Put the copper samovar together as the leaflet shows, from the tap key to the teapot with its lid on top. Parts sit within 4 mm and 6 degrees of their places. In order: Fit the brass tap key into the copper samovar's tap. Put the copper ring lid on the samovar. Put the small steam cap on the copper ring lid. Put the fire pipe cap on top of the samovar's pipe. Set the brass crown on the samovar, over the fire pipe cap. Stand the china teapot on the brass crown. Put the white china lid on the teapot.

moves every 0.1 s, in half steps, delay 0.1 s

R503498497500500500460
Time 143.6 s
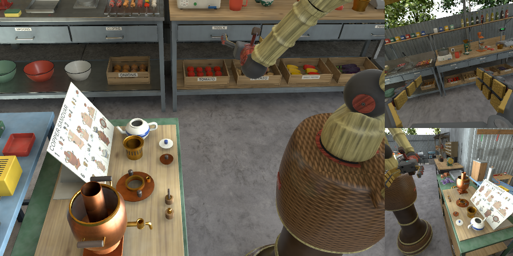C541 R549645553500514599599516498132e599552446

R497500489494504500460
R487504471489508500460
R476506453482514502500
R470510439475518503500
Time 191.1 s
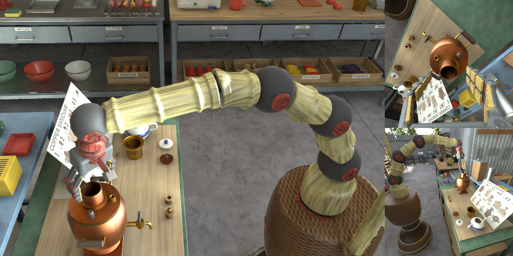C541 R431682402481596521428501430092e547611413

R553472514499476501460
R573502531499470501500
R575528541499466501500
R569544544500464500460
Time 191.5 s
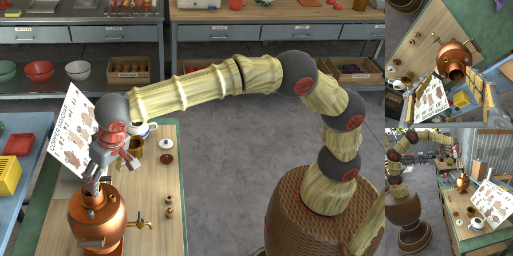C541 R442680405476596516443500418088e558602417

R560554541500464500460
R555556538501464501460
R555554538501464501465
R555554538500462500500
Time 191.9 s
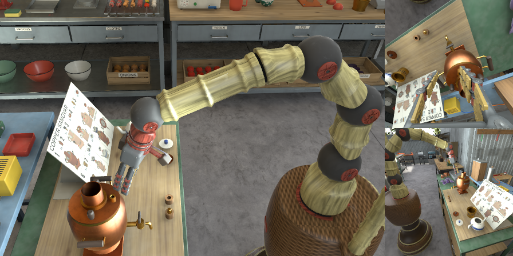C541 R454692413471595510467500406054e572596423

R553554537500462500500
R549556536499464501500
R548558534499464501500
R546560536500464500500
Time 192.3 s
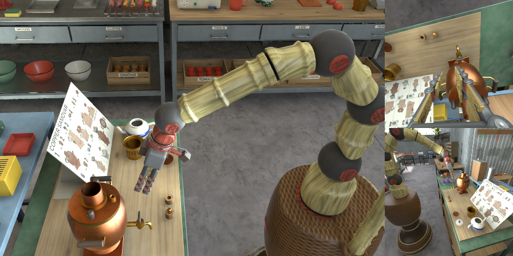C541 R465704420468595502493499400032e581594428

R546560536501462501500
R546562536500462503500
R548564534499462501500
R546566536499464501500
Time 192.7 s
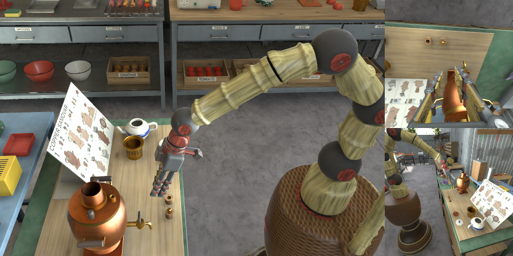C541 R474718427468594493520500402032e584595432

R545568534499464501500
R542568531499466501500
R537562527499470501500
R530556523501474501500
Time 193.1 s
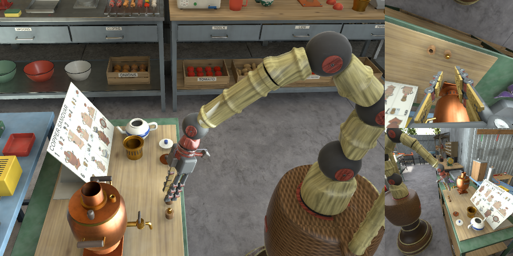C541 R482732434470594484544499410032e583599435

R520546516501478501500
R512536508500484500500
R507520504500492500500
hold
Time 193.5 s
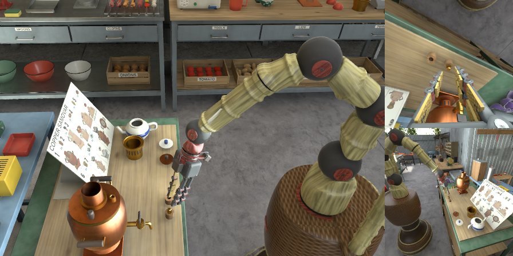C541 R486742437472594480556499417032e580604438

R501496501
hold
hold
hold
hold
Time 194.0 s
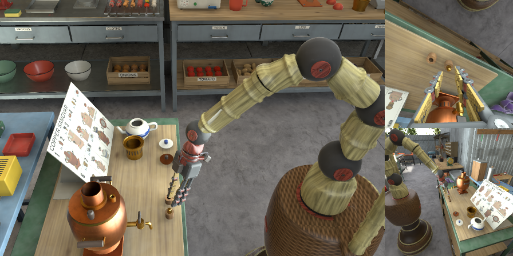C541 R486742437472594481556500417032e579604438

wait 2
R496514496
R490532493
R488544492
R489540495499500501500
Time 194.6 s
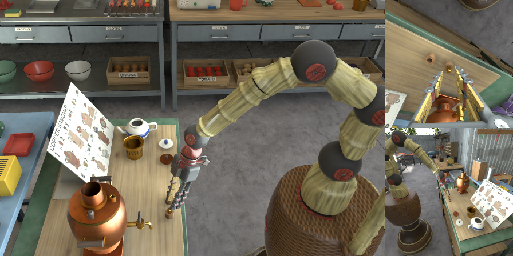C541 R484747436472594481556500417032e576606438

R493532496
R496522496
R499510499
hold
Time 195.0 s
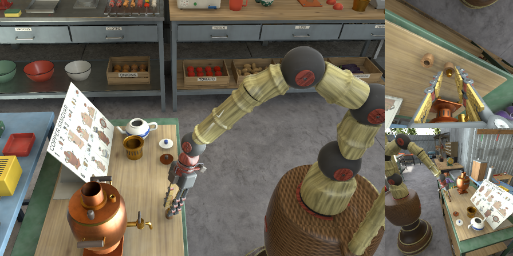C541 R482754435472594480556500417032e571611438

hold
hold
R501496501500500500468
hold
hold
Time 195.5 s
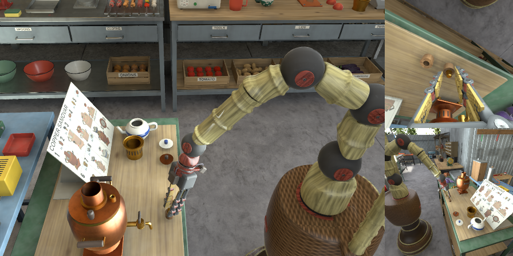C541 R482754435472594480556500417032e571611438

R503498500
hold
hold
hold
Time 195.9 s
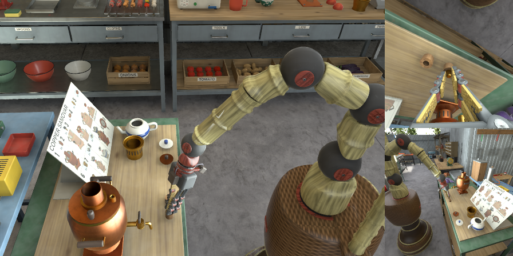C541 R482754434472594480556500417013e571611438

hold
hold
hold
hold
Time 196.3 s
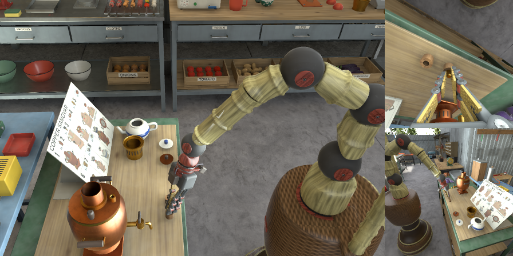C541 R482754434472594480556500417012e571611438

hold
R501476501
R500452500
R494424494500502500500
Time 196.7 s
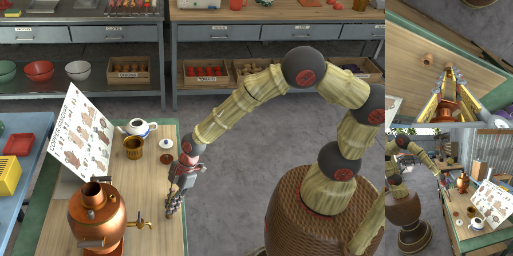C541 R482752434471594480556500417012e572610438

R487408490500504500500
R473398482500506500500
R460396476500506500500
R451398467500508500500
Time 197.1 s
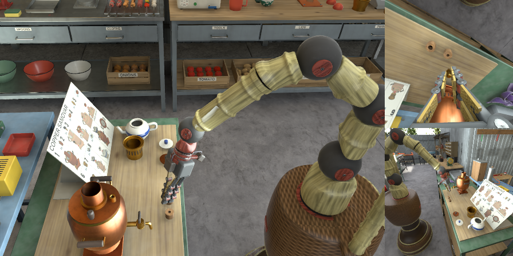C541 R478733431470594482553500415012e578602436

R445402462499508499500
R441404460499508499500
R438408461500506500500
R435412458499508501500
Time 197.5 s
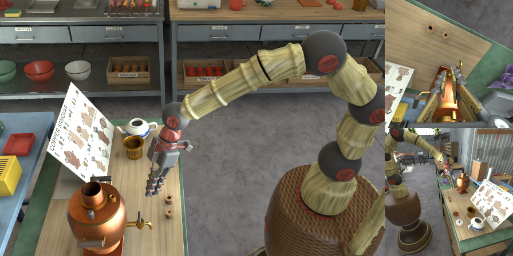C541 R466713423470594483548500412012e579597433

R435414455499508501500
R435420455499506501500
R437428456499506501500
R442444462499506501500
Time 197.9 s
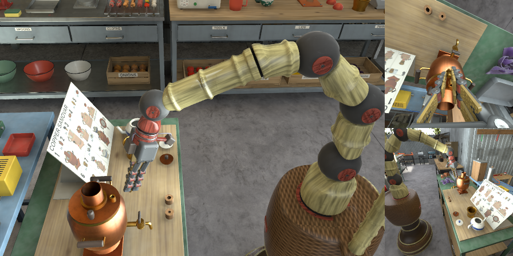C541 R452696414470594485544500410012e573596430

R451458467
R466482478500502503500
R481500488500502503500
R494506494
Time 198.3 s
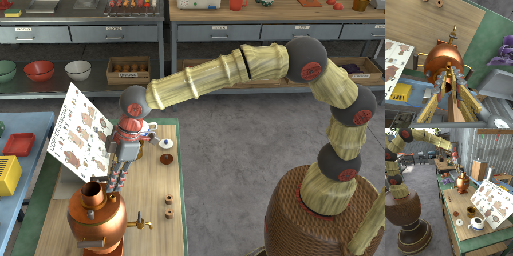C541 R442690407469594486541500409012e566598427

hold
hold
hold
hold
hold
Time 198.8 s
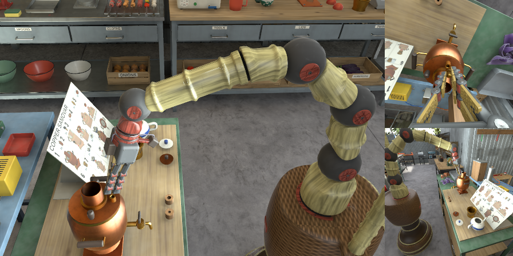C541 R442691407468594486541500409012e565599427

R503498503
R502502504
R503508506
R503510506503500500500
R502508504
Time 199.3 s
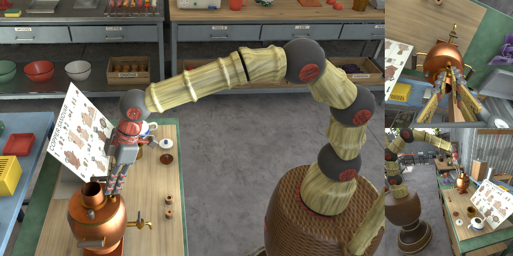C541 R442692407468594486541500409012e565599427

R503508503
R503508503
R503508503
R503508503
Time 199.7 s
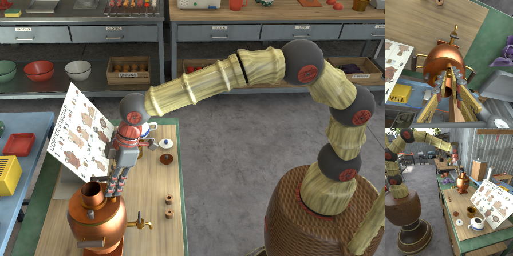C541 R442695408468594487541501409012e564600427

R503510503
R501510501
R501508501
R504508501
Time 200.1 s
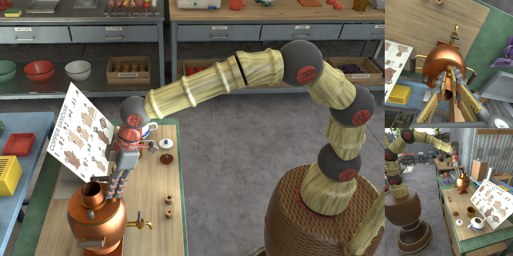C541 R442697408468594487541501409012e563601426

R503496503
hold
R501496501
hold
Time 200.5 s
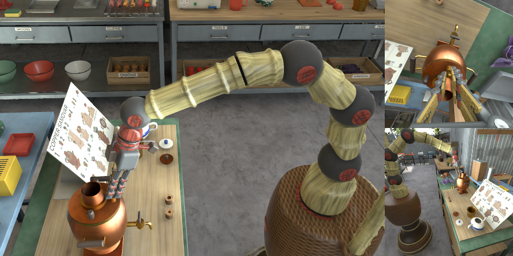C541 R442697408468594487541501409012e563601427

hold
hold
R503496503500500500522
hold
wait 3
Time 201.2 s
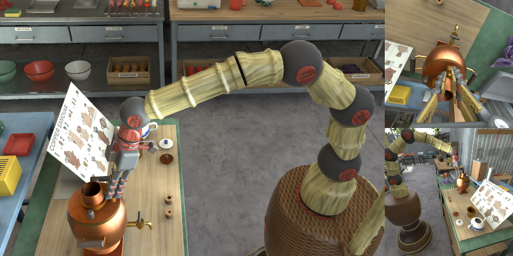C541 R442698408469594487541501409012e563601426

hold
hold
hold
hold
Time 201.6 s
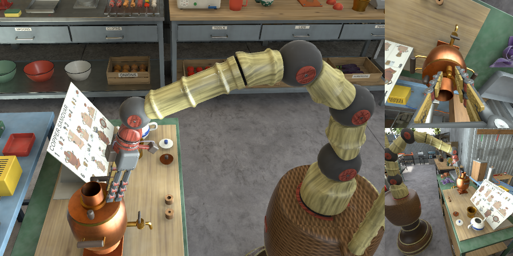C541 R442697408469594487541501409034e563601426

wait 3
R504496501
hold
hold
R503496503
hold
R503494503
R507480504
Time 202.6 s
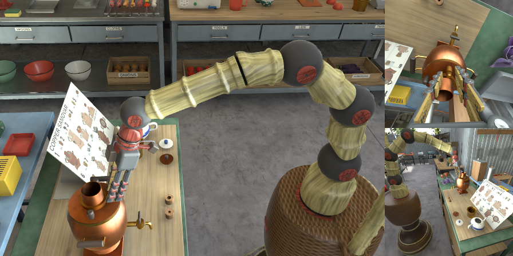C541 R442697408469594487541501409034e564601427

R514460508
R526454528499502501500
R538462553499504501500
R546488577499508499500
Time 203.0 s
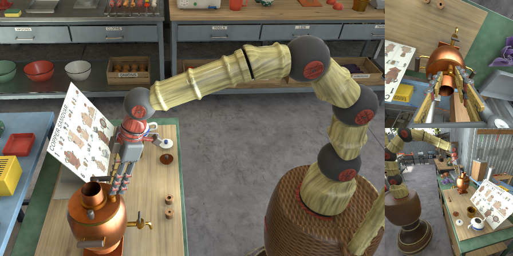C541 R445691411468594487540501408034e568598428

R545514589499508499500
R541534594500508500500
R539538595500510500500
R541540594500510500500
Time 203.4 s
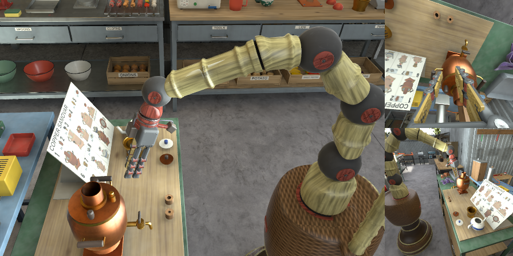C541 R454695429467594488535500406034e575595433

R539542592500510500500
R539546592500510500500
R538546591500510500500
R538548591501510499500
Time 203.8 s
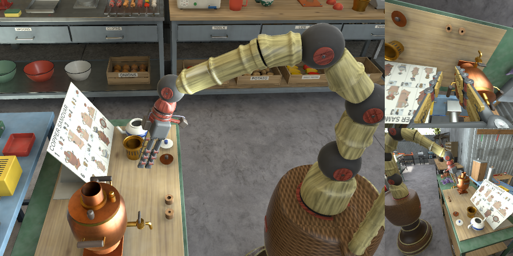C541 R462705449466593489528499404034e579595438

R535548591503510500500
R535552588501510501500
R535552588500510500500
R535554588500512500500
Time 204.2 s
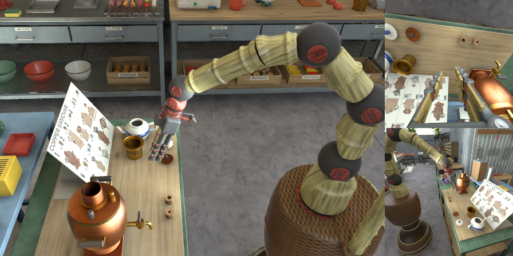C541 R469715467465593492522500402034e579597444

R533554587500512500500
R532556585501510501500
R529556586503508500500
R529558580501508499500
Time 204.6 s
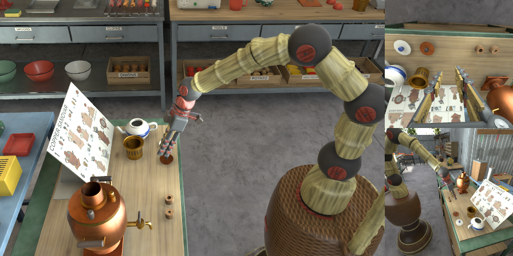C541 R475728486464593494514499401034e577601451

R525558576500510500500
R520554566501508501500
R518550553501506501500
R509540537501506501500
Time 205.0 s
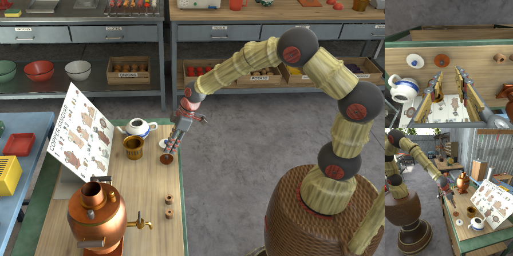C541 R480740501464593495509499400034e573607460

R503534523
R499518510503502500500
hold
R503496497
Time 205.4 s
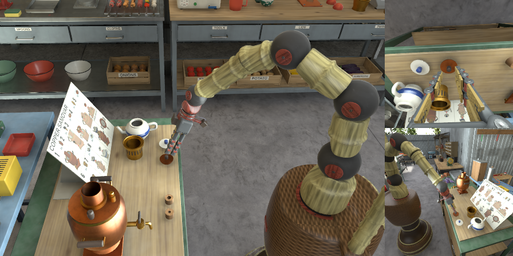C541 R480747506464593497507499400034e570612464

hold
hold
hold
R500496497
R498496496
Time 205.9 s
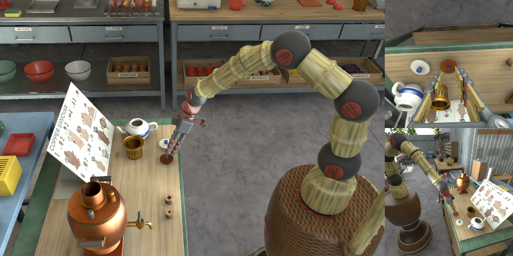C541 R481747506464593497507500400034e570612464

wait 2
R503496497
hold
R501502499
R496516499
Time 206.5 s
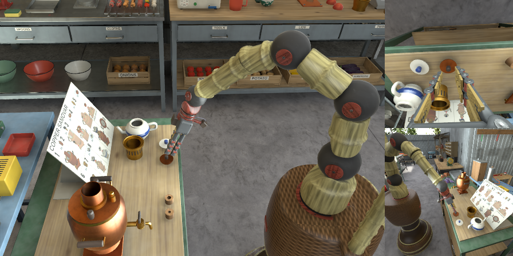C541 R480747505464593497507500400034e570612464

R493530499
R490536499
R490532499
R491524497
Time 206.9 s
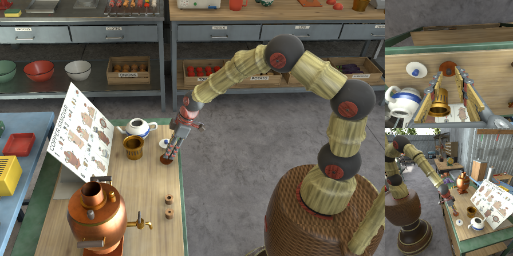C541 R478753505464593497507499400034e566615466

R496514496
R499504499
R501498499
hold
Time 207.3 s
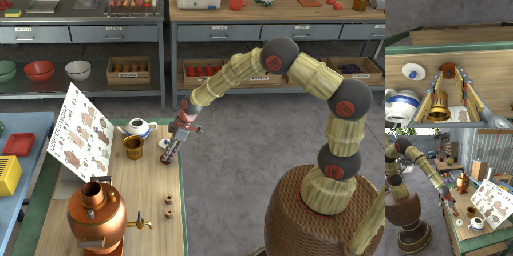C541 R477756505464593497507500400034e564618467

hold
R501496499500500500466
hold
hold
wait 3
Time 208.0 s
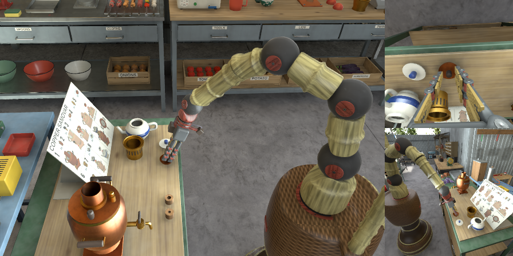C541 R477756505464593497507499400030e564618467

hold
hold
hold
hold
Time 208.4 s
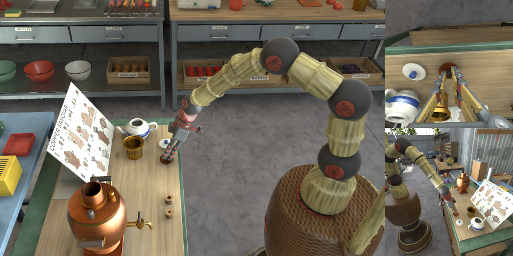C541 R477756505464593497507499400014e564618467

hold
hold
hold
hold
R501478496
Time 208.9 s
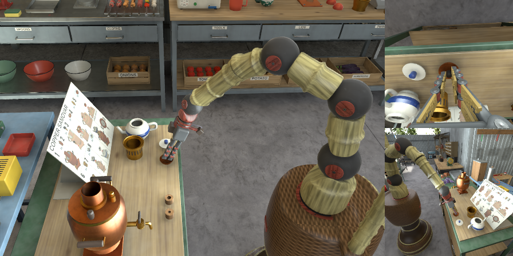C541 R477756505464593497507499400014e564618467

R500458492
R492434479
R485424464
R476416447
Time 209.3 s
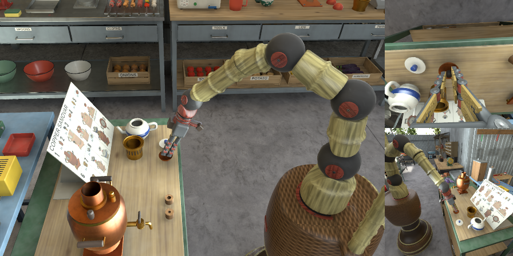C541 R476747502464593497507500400014e566614464

R472414437
R469416431
R468418429
R467420427
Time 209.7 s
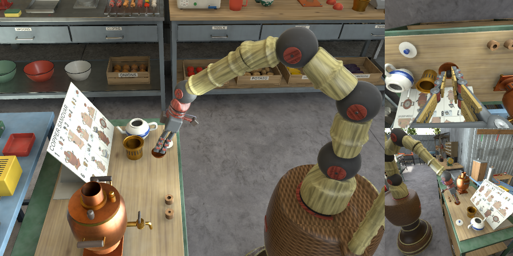C541 R470731489464593498507500400014e570605455

R466420429500500500500
R466424426
R466426423
R466424423
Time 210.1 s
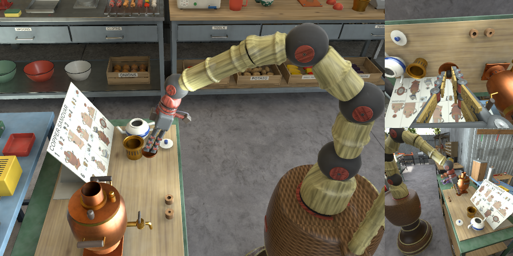C541 R462715474464593498506500400014e573599448

R464426425
R466428423
R464430422
R463432420
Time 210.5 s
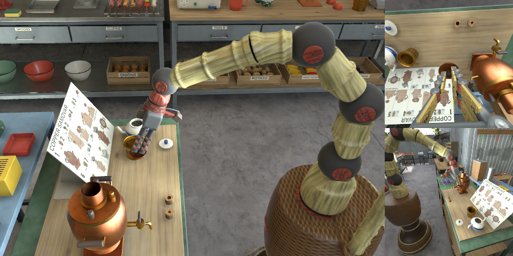C541 R454700458464593498506500400014e574596441

R463434420
R463436420
R461436419
R461438416
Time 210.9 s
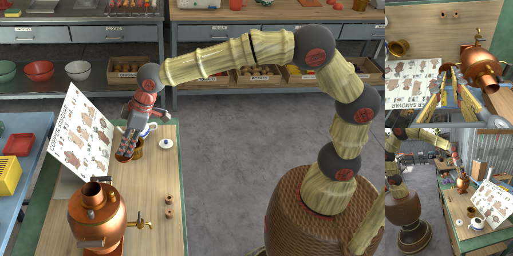C541 R446687441464593498506500400014e572595436

R460442415
R460448415
R458454413
R460466415
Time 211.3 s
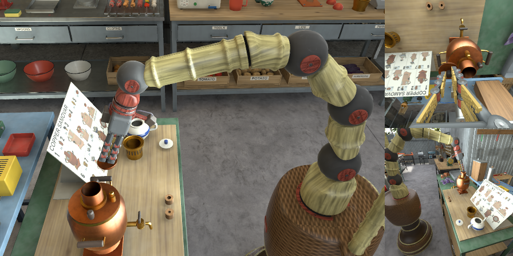C541 R437676422465593498506500400014e566596430

R463484420
R472508437
R482528458
R494534480
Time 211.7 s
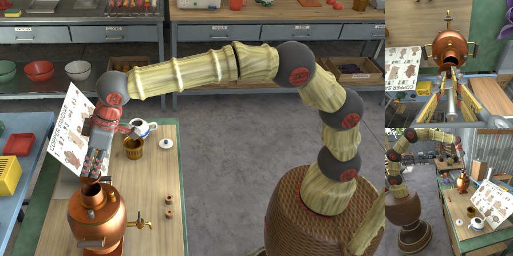C541 R429675407465594498507500400014e558600424

R498528496
R503514503
hold
hold
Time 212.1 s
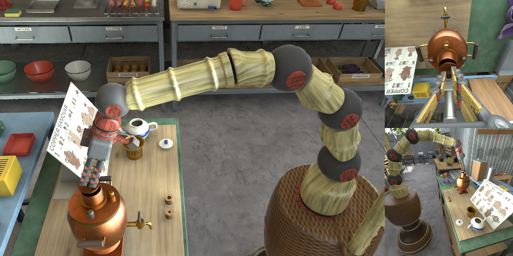C541 R428681405464593497507499400014e557602423

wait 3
R504496504
hold
R504496504
hold
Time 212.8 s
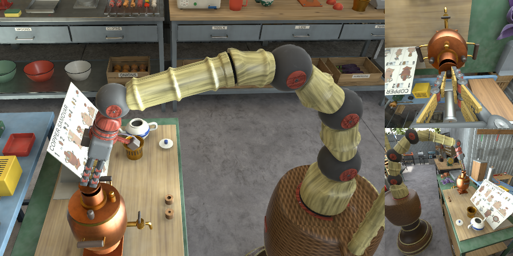C541 R429681405464593497507500400014e557602423

hold
hold
R503500503
R503504506
R503508506
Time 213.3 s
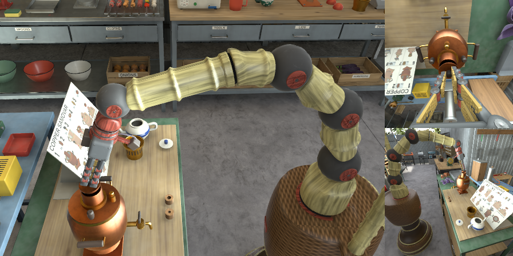C541 R429682406464593497507500400014e557602423

R502506504500500503500
R503506503
R503506503
R503508503
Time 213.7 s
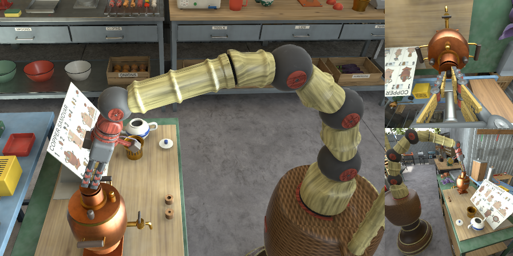C541 R429684406463593497507500400014e557602423

R503510503
R503510503
R504508501
R504506501
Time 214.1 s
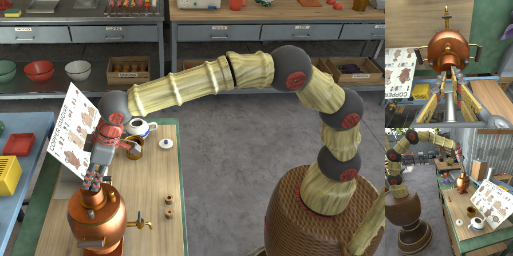C541 R428686406463593497507500400014e557602423

hold
R503496503
hold
hold
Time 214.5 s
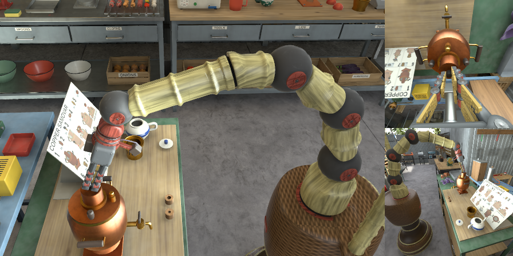C541 R429686406463593497507500400014e557602423

hold
R504496501
hold
R503496500500500500520
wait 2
